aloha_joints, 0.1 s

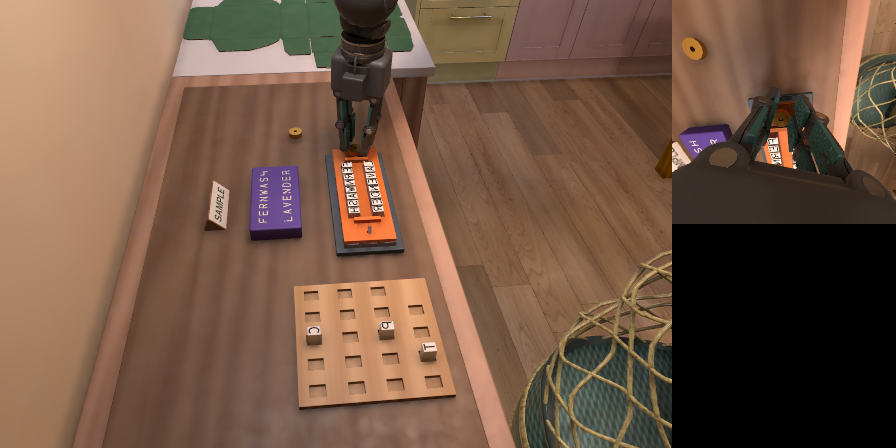R joints 117 34 55 108 -74 -65 -17, 707 -104 59, 1 0 -100, -99 15 -1, 22. Torso joints 527. Camera 630 606 555, 11 -71 -70, -99 -16 1
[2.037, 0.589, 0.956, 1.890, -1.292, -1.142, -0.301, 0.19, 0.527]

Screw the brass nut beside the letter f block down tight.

[2.050, 0.583, 0.938, 1.894, -1.282, -1.129, -0.101, 0.00, 0.527]
